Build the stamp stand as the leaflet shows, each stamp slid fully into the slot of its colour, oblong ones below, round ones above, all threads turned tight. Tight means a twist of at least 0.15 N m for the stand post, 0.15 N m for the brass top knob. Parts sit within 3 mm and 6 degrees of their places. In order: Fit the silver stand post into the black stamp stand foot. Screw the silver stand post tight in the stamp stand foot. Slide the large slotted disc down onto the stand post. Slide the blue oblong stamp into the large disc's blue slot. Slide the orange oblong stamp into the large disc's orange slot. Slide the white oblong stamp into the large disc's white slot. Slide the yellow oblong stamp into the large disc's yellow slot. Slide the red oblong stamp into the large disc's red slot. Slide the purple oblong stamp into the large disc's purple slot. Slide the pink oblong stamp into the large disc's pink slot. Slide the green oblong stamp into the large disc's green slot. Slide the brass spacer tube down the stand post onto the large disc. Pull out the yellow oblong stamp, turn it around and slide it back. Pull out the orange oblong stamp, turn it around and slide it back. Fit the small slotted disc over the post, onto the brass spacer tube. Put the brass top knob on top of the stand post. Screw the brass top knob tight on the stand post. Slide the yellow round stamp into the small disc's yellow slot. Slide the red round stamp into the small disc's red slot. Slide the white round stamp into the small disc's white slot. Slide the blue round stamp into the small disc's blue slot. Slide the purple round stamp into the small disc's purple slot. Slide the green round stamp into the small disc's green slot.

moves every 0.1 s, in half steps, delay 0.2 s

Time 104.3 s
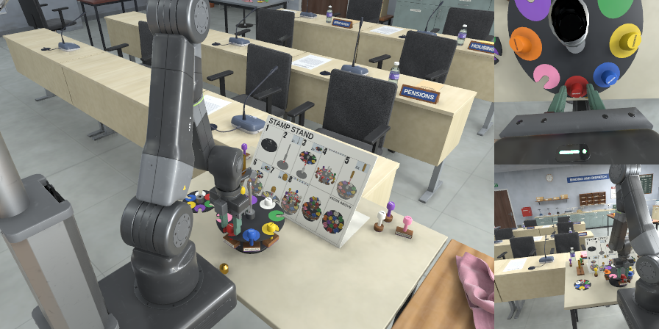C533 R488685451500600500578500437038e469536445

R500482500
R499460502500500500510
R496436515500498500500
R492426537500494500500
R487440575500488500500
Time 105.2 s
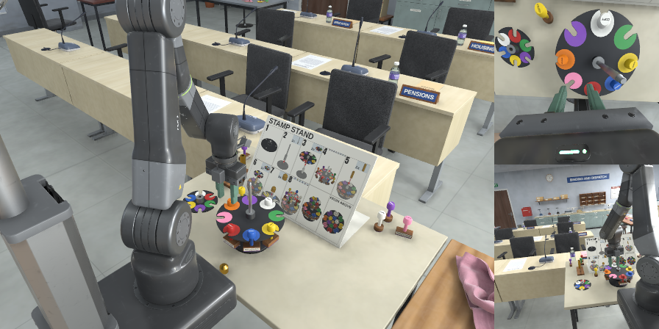C533 R484668473500600500585500448038e460530433

R478520635500472500500
R485522635502472501500
R491522635502470501500
R499520635502470501500
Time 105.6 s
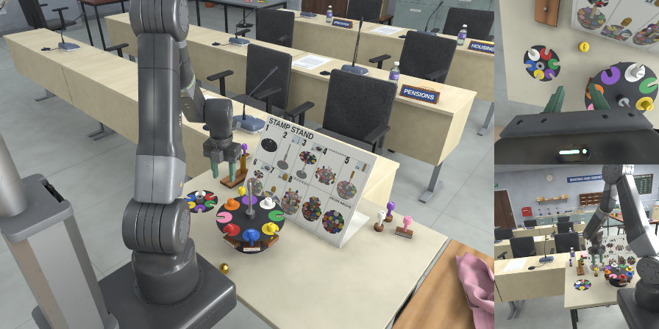C533 R480672502500600499594500467048e458538452

R508520635502472501500
R514520633502472501500
R519520632502472501500
R527520632502472501500
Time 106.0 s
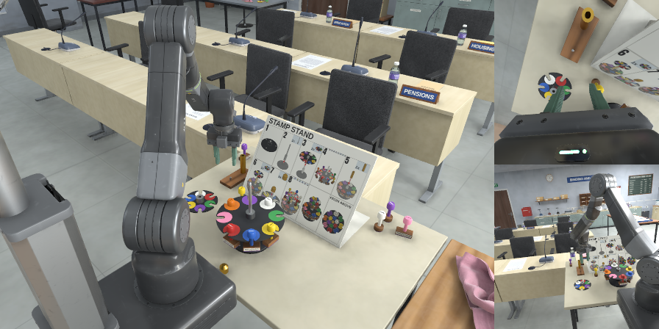C533 R481677531500600499599500488048e459551471

R533520632502472501500
R536520629502472501500
R535520626502474501500
R534522622502480499500
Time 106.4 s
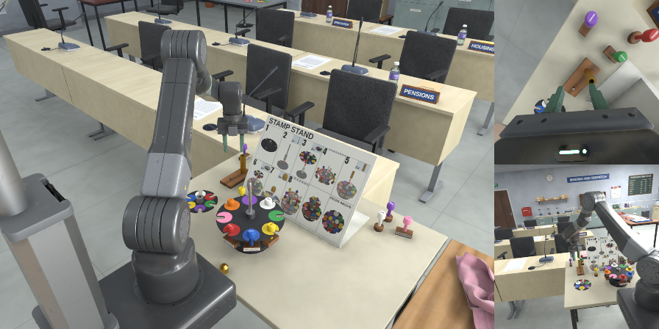C533 R487681560500600499600501508048e463570487

R531524611502486499500
R524524577
R515522542
R506510514
